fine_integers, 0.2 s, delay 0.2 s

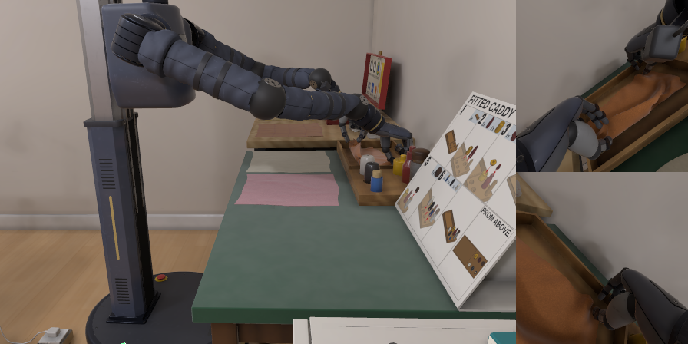R 735 -2 779, 22 0 -98, 94 25 21, 6, tips 15 31 124, 16 61 125, 6 44 75, -10 40 66, -22 39 59. L 620 175 809, 3 -12 -99, -100 7 -4, 20, tips 15 -29 124, 24 -64 126, 6 -65 125, -10 -40 66, -21 -39 60. Base. Camera 453 -1313 1150, -10 95 -29, 100 9 -3
73522,-232,77872,18092,23432,2046,582,1479,3129,12423,1555,6071,12473,630,4351,7471,-962,4032,6587,-2156,3912,5927,61984,17526,80868,20988,-22456,1695,2047,1530,-2892,12416,2391,-6423,12581,619,-6455,12498,-985,-4004,6624,-2100,-3882,5982,0,0,0

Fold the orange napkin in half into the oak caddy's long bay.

73623,-248,77658,18101,23441,2009,0,1652,4676,11954,1774,4767,12047,630,4351,7221,-962,4032,6287,-2056,3912,5627,62448,17618,81383,20994,-22470,1836,2036,1552,-2841,12442,2387,-6422,12583,603,-6529,12500,-996,-4079,6558,-2073,-3880,5980,-2,0,-4
